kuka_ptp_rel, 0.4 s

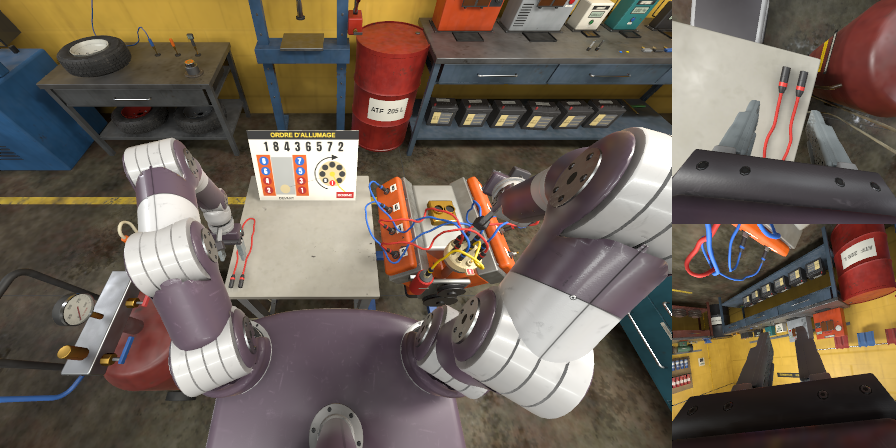R joints 31 -6 32 121 2 -26 -1, 446 -424 1273, 73 -46 -51, 53 85 0, 29. L joints 22 46 24 88 -12 37 -9, 376 342 985, -28 2 -96, -4 100 3, 56. Torso joints 886. Base. Head 0 57. Camera 12 0 1748, 54 0 -84, 0 -100 0

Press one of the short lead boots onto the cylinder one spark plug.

R: PTP_REL {A1 0.11, A2 -0.11, A3 0.03, A4 0.12, A5 -0.24, A6 -0.06, A7 0.18}
L: PTP_REL {A1 -0.29, A2 11.34, A3 -1.13, A4 -8.67, A5 -0.56, A6 4.96, A7 -1.54}
